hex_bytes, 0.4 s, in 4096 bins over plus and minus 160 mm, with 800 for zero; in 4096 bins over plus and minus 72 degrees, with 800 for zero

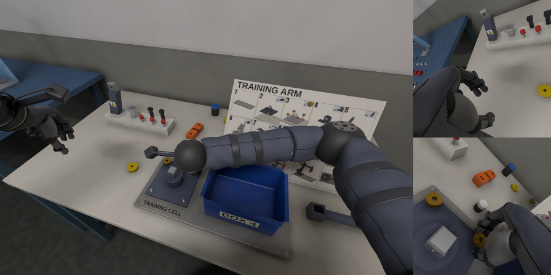R -35 483 347, 0 100 1, 13 -1 99, 20, tips 14 29 124, 24 63 125, 7 64 125, -10 44 56, -22 42 50. L -365 322 312, 0 100 1, 39 0 -92, 38, tips 15 -20 124, 24 -73 125, 6 -73 125, -10 -40 66, -22 -39 60. Base. Head 2 44. Camera 524, 0 70 72, 100 0 0

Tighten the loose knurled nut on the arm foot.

800800800800800800B917E972283181388B82080286D8188008008008008008008008008008008008009A2800800800800800800800800800800800800800800800800800800800800
